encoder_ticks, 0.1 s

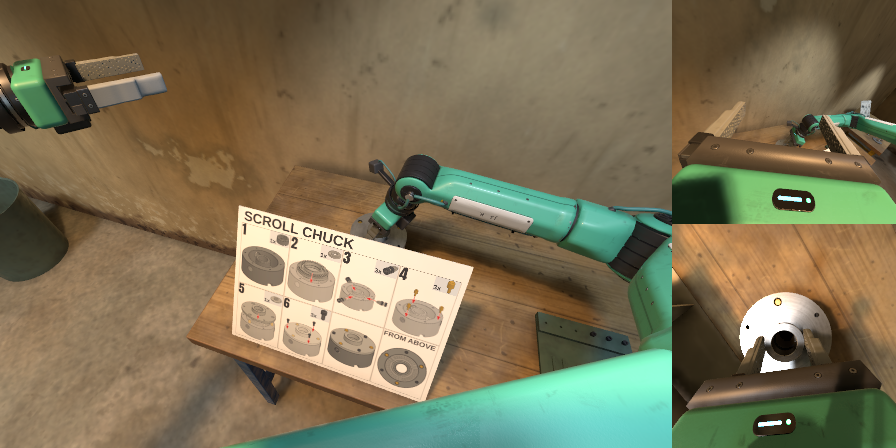R joints 54 49 -69 106 -119 72 17, 590 -212 94, 24 19 -95, 61 -79 0, 56. L joints 51 54 -30 119 -77 39 -9, 577 149 508, 43 -90 -7, -89 -44 14, 110. Torso joints 724. Base. Camera 132 -15 691, 63 -12 -77, -19 -98 0
2663,2600,1262,3257,693,2870,2237,56,2634,2663,1702,3406,1168,2490,1942,110,724,0,0,2048

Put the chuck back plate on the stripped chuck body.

2659,2600,1261,3254,690,2865,2236,46,2633,2664,1702,3407,1168,2490,1941,110,724,0,0,2048
